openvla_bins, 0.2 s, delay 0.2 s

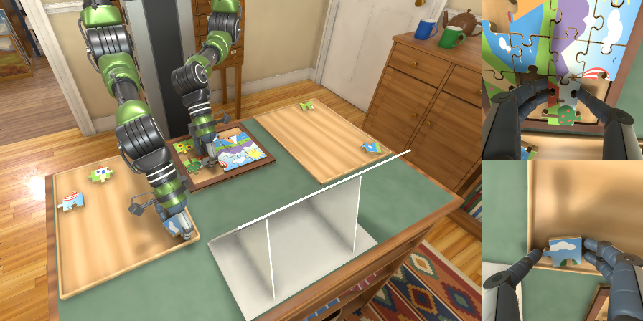R -156 152 660, -2 73 68, -68 -51 53, 65, tips 0 -41 146, 12 41 147, -12 41 147. L -103 -10 829, -1 73 69, 48 61 -64, 41, tips 0 29 145, 12 -29 146, -12 -29 146. Base. Camera 585, 2 -74 -68

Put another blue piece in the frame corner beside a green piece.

128 128 129 128 128 128 136 128 127 128 128 128 128 128 128 128 128 128 128 128 128 128 53 128 128 128 128 128 128 128 128 128 128 128 128
